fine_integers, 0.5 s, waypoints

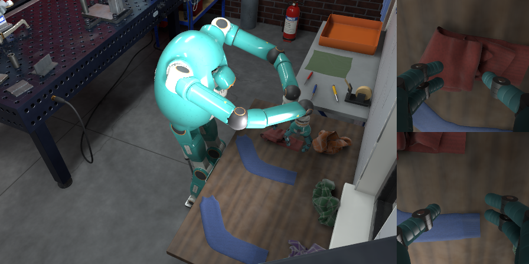R 562 -135 888, 1 0 -100, 100 -2 1, 56, tips 0 -37 145, 12 35 146, -12 36 146. L 464 -13 858, -8 0 -100, 99 -7 -8, 48, tips 0 33 145, 12 -32 147, -12 -32 147. Base. Camera 650 -1306 2078, -33 64 -70, 91 42 -4
56245,-13465,88812,22424,21958,67,5556,0,-3724,14497,1152,3532,14620,-1151,3553,14625,46370,-1268,85766,-22519,-21073,904,4845,0,3343,14548,1152,-3215,14664,-1151,-3209,14656,0,0,0

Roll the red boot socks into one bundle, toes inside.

56249,-12971,88783,22423,21956,61,5575,0,-3723,14470,1152,3569,14624,-1152,3590,14629,45932,-733,86277,-22570,-21109,830,4944,0,3335,14551,1151,-3213,14665,-1151,-3214,14656,0,-2,0
